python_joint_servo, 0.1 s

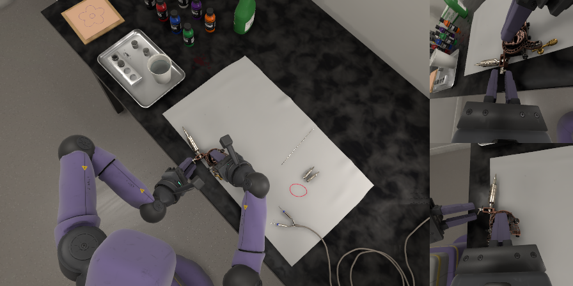R joints 65 -12 -44 51 -109 64 -54, 439 191 47, 1 81 -58, 100 -1 0, 0. L joints 78 66 -113 139 -11 -90 -117, 372 221 30, 85 27 -45, -11 -74 -66, 13. Torso joints 232. Camera 222 -39 1034, 23 25 -94, 75 -67 1
right.servo_j([1.134, -0.213, -0.767, 0.886, -1.896, 1.111, -0.939])
right.gripper.move(0.000)
left.servo_j([1.366, 1.148, -1.971, 2.431, -0.198, -1.569, -2.035])
left.gripper.move(0.013)
torso.move(0.232)

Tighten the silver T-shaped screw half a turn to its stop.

right.servo_j([1.133, -0.215, -0.770, 0.880, -1.900, 1.111, -0.940])
left.servo_j([1.370, 1.242, -1.937, 2.452, -0.179, -1.413, -1.931])
